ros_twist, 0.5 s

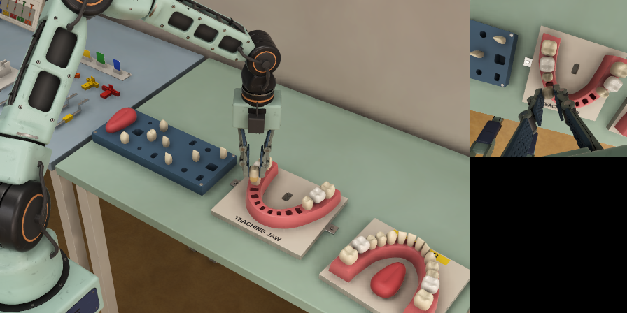R 549 -108 110, -1 0 -100, 53 -85 -1, 21. Base. Camera -326 -671 1002, 63 44 -64, 58 -81 1

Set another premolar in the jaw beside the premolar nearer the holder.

twist: {linear: {x: -0.001, y: -0.001, z: -0.026}, angular: {x: 0.00, y: 0.00, z: -0.01}}
gripper: {position: 0.000}
cmd_vel: {linear: {x: 0.000, y: 0.000}, angular: {z: 0.000}}
